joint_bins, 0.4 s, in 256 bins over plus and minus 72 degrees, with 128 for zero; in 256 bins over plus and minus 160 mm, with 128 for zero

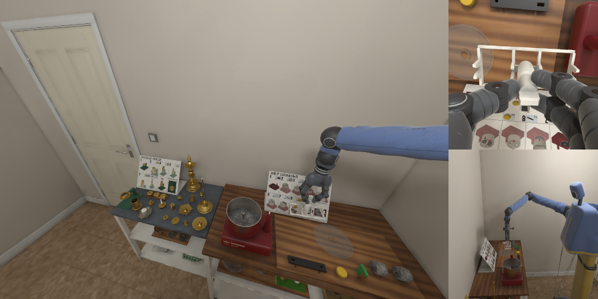R joints 106 33 -118 96 -71 11 55, 811 -211 1148, -1 -1 -100, -12 99 0, 10, tips 0 -15 176, 15 18 178, -15 17 177. Torso joints 919. Base. Camera 145 23 1761, 82 30 -50, 34 -94 -1

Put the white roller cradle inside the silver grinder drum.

130 118 133 133 126 130 143 0 128 128 128 128 128 128 128 128 128 127 128 128 128
